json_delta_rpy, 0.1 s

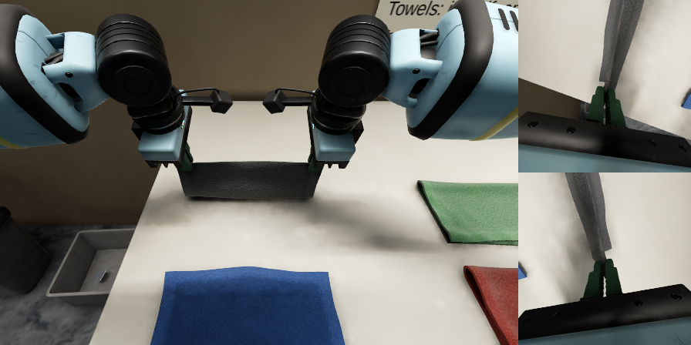R 548 -102 909, 26 1 -96, 96 0 26, 6. L 549 135 910, 27 0 -96, -96 1 -27, 6. Base. Head 0 46. Camera 223 0 1218, 70 0 -72, 0 -100 0

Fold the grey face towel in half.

{"right": {"position": {"x": -8.4, "y": -0.2, "z": -6.2}, "rotation": {"roll": 0.0, "pitch": -0.7, "yaw": 0.0}, "grip": 0.07}, "left": {"position": {"x": -8.5, "y": 0.4, "z": -6.0}, "rotation": {"roll": 0.0, "pitch": -0.7, "yaw": 0.0}, "grip": 0.06}}
